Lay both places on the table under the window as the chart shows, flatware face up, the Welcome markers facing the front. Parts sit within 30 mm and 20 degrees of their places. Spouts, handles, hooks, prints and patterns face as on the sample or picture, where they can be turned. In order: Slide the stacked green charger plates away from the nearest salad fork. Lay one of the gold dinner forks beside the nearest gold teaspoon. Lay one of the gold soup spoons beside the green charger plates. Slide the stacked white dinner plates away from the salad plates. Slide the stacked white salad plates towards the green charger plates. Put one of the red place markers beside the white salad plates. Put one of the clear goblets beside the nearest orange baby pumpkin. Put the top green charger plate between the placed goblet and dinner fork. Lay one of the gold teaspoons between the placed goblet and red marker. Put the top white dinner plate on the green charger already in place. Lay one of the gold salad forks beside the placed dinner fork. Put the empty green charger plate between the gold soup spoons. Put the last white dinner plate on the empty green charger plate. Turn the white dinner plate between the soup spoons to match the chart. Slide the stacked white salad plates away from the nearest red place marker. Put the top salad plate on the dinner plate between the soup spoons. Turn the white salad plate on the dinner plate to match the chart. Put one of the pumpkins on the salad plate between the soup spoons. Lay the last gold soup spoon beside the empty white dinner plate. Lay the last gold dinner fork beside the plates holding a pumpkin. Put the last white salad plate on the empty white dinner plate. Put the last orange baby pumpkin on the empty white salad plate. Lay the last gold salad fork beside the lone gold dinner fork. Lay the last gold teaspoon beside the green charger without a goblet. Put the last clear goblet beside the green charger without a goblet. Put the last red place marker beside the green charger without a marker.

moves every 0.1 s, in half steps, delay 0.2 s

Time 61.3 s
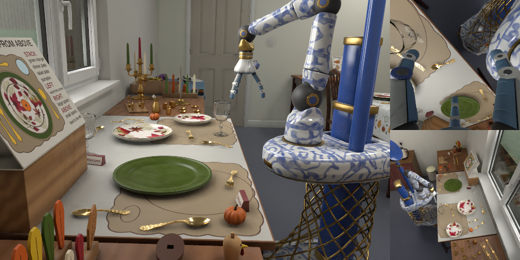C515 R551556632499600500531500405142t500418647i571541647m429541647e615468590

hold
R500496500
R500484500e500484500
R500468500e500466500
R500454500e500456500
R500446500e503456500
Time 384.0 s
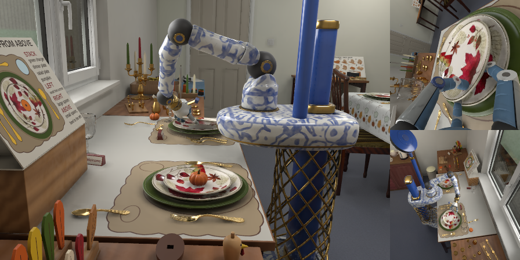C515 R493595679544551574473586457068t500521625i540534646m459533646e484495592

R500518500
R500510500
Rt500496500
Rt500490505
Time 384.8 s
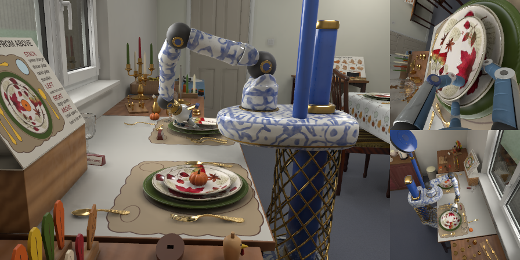C515 R493599679544552573472585456054t500510630i540525647m459525647e483498593

Rt500505497i502504500m498505500
R500502497t500501499i503505500m497503500
R496494492500498500500t500499499i504505500m497503500
R491484486t500487507i508505500m493503500
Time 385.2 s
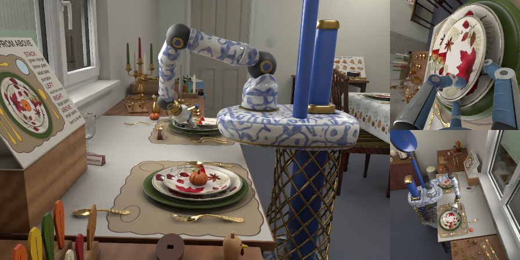C515 R493599679544552573472585456059t500515628i540527647m459529647e482498594

R490474483500500500500t500475513i515506499m486505500
R492472484t500462515i520507498m480506499
R494478488t500458511i523508497m476508497
R494484488t500459507i524509496m480508498
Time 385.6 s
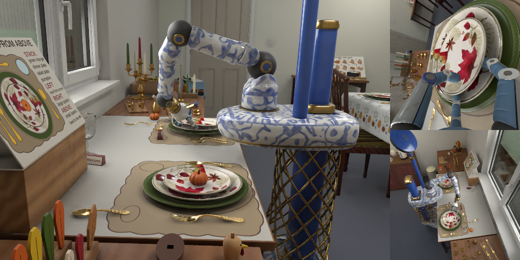C515 R491595676543553573473585455078t500490640i555535647m445534647e484494592

R488486482t500468503i513505499m490505500
R483482473497500500500t500472500i502501501m499501501
R482480470492500504500t500477500i495498503
R486478475490500507500t500483499
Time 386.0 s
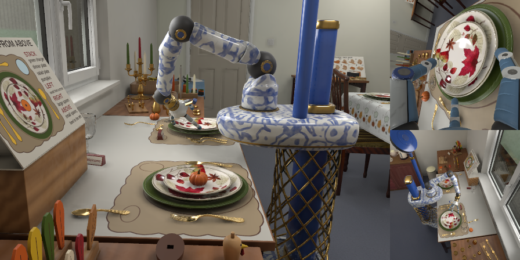C515 R488591671543554573472584454137t500440647i574542645m427542646e486490590

R492486487
Rm501500500
hold
hold
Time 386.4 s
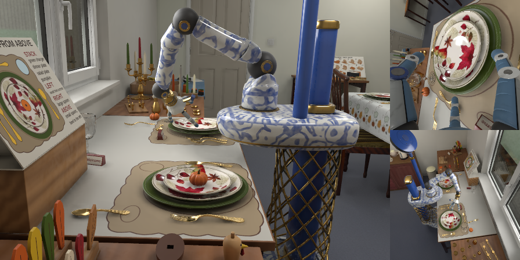C515 R487589669541558570470582451142t500427647i571541647m429541646e488485591

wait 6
Ri499499500
Ri498499500m501499500
Ri497498500m502499500
Ri497498500m503498500
Ri496498500m503498500
Ri496498500m504498500
Rm504498500
hold
hold
B503494500
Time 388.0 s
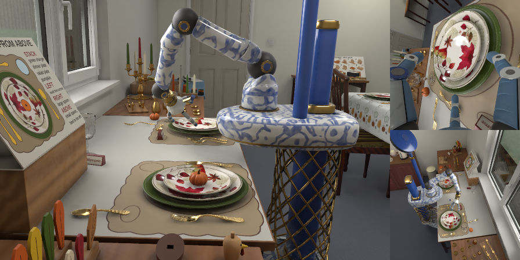C515 R487589669542558570470582451131t500427647i564537647m437537647e488485591

B509481500
B516466500
B521455500
B523450501
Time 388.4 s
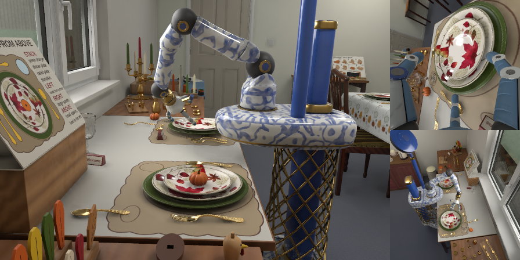C515 R484589676541557571470582451130t500427647i564537647m437536647e485485598

B523451501
B520457501
B515468500
B508483500
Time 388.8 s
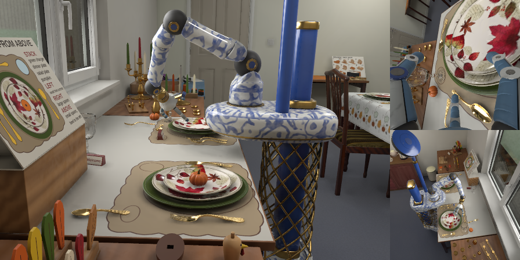C515 R474589696541558570470582451130t500427647i564537647m437536647e476485617

hold
R501498496500500500500
hold
hold
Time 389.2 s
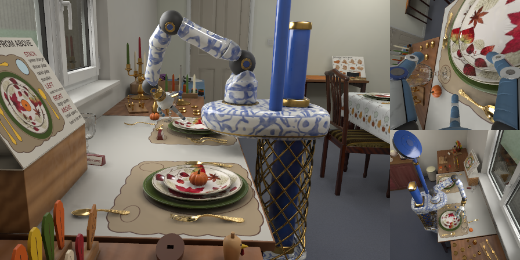C515 R472589699541558570470582451130t500427647i564537647m437536647e474485622

hold
hold
R500488503496506502500t500503500i497498500m503498500
R498474506494514505500t500508500i493496500m508495500
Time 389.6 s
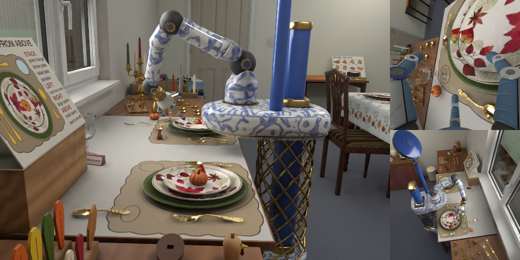C515 R472589700542558570470582451130t500427647i564537647m437536647e474485622

R496460509490524507500t500510500i491495500m510494500
R495452511489530509500t500509500i491495500m510494500
R492450514487534511500t500506500i491494500m510494500
R492450514487536511500t500505500i491494500m510494500
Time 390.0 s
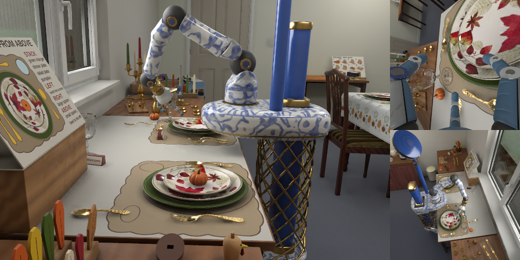C515 R471581701549565557457576451106t500438647i553531647m448530647e477478630

R489452515487536511500t500505500i490494500m504498500
R485454514488534513500t500507500i496498500m504498500
R485456514489534515500t500508500i496498500m503498500
R484458516492536514500t500499500i496498500m504498500
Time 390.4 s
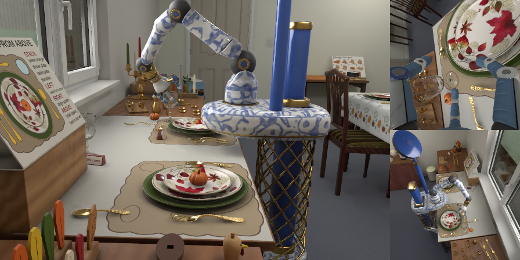C515 R469572703555573540441568457090t500444647i545525647m455526647e482472640

R483462517492536514500t500507500i484491498m515491498
R480466518494534515500t500501500i499500500m501500500
R479470519493534517500t500504500i503502500
R476474520496536516500
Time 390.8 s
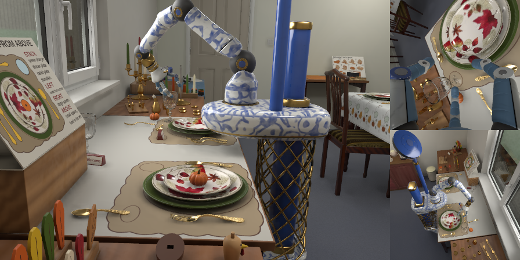C515 R466564706554581522424558470072t500450647i535520646m464521646e485470648

R476476522496536516500
R475478524497534518500t500501500m499500500
R476484527497534518500
R475488528500536517500
